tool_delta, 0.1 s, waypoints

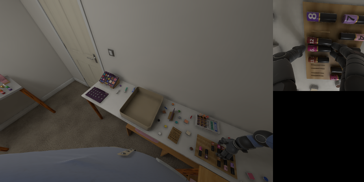R 722 938 132, 0 100 0, -50 0 -86, 80, tips 0 -52 176, 15 51 178, -15 50 178. Base. Camera 967, -1 76 65, 100 1 0

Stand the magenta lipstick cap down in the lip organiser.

R500500500500500499490t500505500i500495500m500495500 B500500500
